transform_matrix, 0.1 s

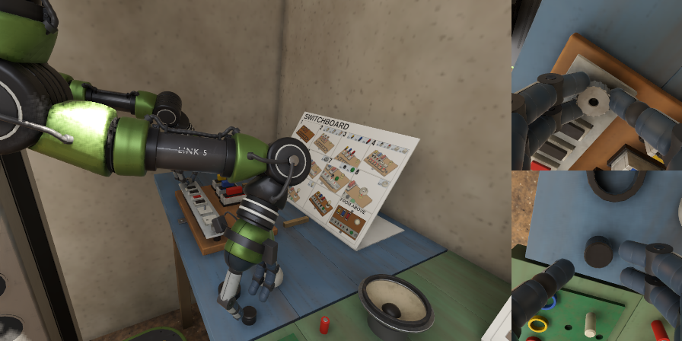R 244 -316 865, 0 0 -100, 94 34 0, 34, tips 0 -26 146, 12 25 146, -12 25 146. L 304 181 884, -7 -4 -100, 92 39 -8, 13, tips 0 16 144, 12 -14 146, -12 -15 146. Base. Camera 73 -599 1226, 49 79 -36, 85 -52 3
right matrix: -0.339 0.941 -0.001 0.244 0.941 0.339 -0.003 -0.316 -0.003 -0.002 -1.000 0.865; gripper: 0.034; thumb: 0.000 -0.026 0.146; index: 0.012 0.025 0.146; middle: -0.012 0.025 0.146
left matrix: -0.387 0.919 -0.070 0.304 0.922 0.386 -0.036 0.181 -0.006 -0.079 -0.997 0.884; gripper: 0.013; thumb: 0.000 0.016 0.144; index: 0.012 -0.014 0.146; middle: -0.012 -0.015 0.146
base: 0.000 0.000 0.000

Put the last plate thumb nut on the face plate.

right thumb: 0.000 -0.025 0.146
left matrix: -0.014 0.998 -0.062 0.304 1.000 0.013 -0.013 0.181 -0.012 -0.063 -0.998 0.883; gripper: 0.000; thumb: 0.000 0.005 0.140; index: 0.012 -0.005 0.143; middle: -0.012 -0.004 0.142
